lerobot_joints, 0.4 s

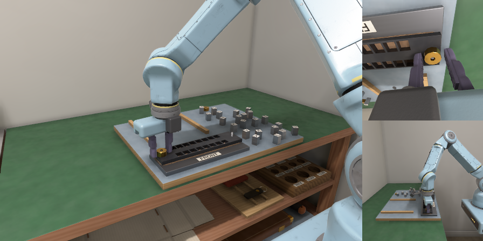R joints 17 40 48 118 -57 49 -139, 481 138 59, 0 0 -100, -10 99 0, 33. Torso joints 525. Camera -37 391 363, 81 -46 -37, -50 -87 0
{"j1.pos": 16.7, "j2.pos": 39.6, "j3.pos": 47.5, "j4.pos": 117.7, "j5.pos": -57.5, "j6.pos": 49.2, "j7.pos": -139.4, "grip.pos": 46, "t1.pos": 525.2}

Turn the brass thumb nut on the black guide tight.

{"j1.pos": 17.3, "j2.pos": 40.5, "j3.pos": 49.0, "j4.pos": 117.2, "j5.pos": -59.0, "j6.pos": 50.3, "j7.pos": -147.8, "grip.pos": 24, "t1.pos": 525.2}
